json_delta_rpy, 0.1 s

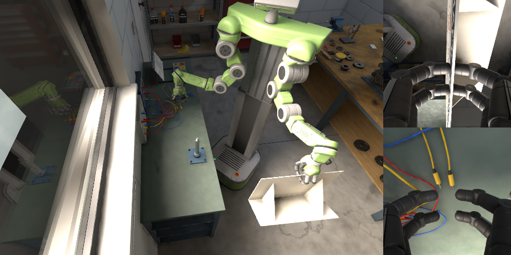R 216 -474 91, 1 0 -100, -80 60 0, 23, tips 18 -20 131, 18 19 131, -18 19 131, -18 -20 131. L 365 492 280, 0 1 -100, 70 72 1, 0, tips 18 13 129, 18 -2 128, -18 -2 129, -18 13 129. Base. Camera 1071 376 1250, -48 -41 -78, -64 77 -1

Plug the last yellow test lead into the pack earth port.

{"right": {"position": {"x": -4.9, "y": 0.2, "z": -2.6}, "rotation": {"roll": 0.1, "pitch": -0.1, "yaw": 2.0}}, "left": {"position": {"x": -0.1, "y": 0.3, "z": -0.1}}}
